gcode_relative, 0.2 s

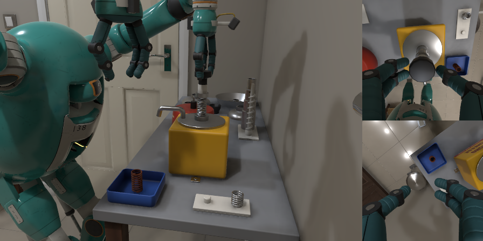R 417 -251 291, 0 -1 -100, 38 92 -1, 40, tips 0 -29 145, 12 28 147, -12 28 146. L 518 -22 264, 1 0 -100, 1 -100 0, 44, tips 0 31 145, 12 -30 146, -12 -30 146. Camera 690 -731 368, -29 91 -31, 95 31 1

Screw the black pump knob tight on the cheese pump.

T1 G91 G1 X-0.1 Y0.0 Z0.0 A0.0 B0.0 C0.0 S40.3
T2 G91 G1 X0.2 Y-0.3 Z-0.2 A-0.2 B0.0 C22.4 S44.6
